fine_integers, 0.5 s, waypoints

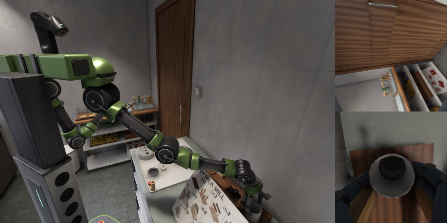R 291 -903 89, -12 -17 -98, -80 59 0, 66, tips 0 -41 146, 12 41 147, -12 42 147. L 599 57 311, 90 -28 -33, -30 14 -94, 126, tips 0 103 127, 12 -102 129, -12 -102 129. Base. Camera -381 -786 805, 83 43 -36, 46 -89 -1
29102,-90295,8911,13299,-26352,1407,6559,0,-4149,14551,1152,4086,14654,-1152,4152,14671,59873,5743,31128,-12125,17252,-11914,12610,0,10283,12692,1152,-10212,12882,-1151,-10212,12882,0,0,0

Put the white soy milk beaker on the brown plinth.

29116,-90316,8904,13296,-26361,1424,8639,0,-5303,14549,1152,5123,14657,-1151,5116,14672,59868,5743,31136,-12134,17249,-11925,12610,0,10283,12713,1152,-10237,12860,-1152,-10237,12860,2,2,4
